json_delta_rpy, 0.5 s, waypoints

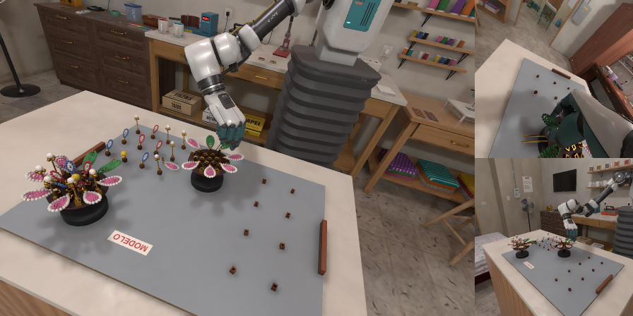R 472 -363 110, 2 3 -100, 60 80 3, 8, tips 15 30 124, 15 63 126, 6 44 70, -10 41 62, -22 39 57. Base. Camera 1015 -361 475, -80 5 -60, -7 98 16

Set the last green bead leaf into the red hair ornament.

{"arm": {"position": {"x": 0.7, "y": -0.4, "z": -2.8}, "grip": 0.00, "thumb": {"thumb_x": -0.3, "thumb_y": 3.6, "thumb_z": -0.8}, "index": {"index_x": 0.3, "index_y": -3.2, "index_z": -0.9}, "middle": {"middle_x": -0.2, "middle_y": -0.1, "middle_z": 0.7}, "ring": {"ring_x": 0.0, "ring_y": 0.1, "ring_z": -0.3}, "little": {"little_x": 0.5, "little_y": 0.0, "little_z": 0.8}}}
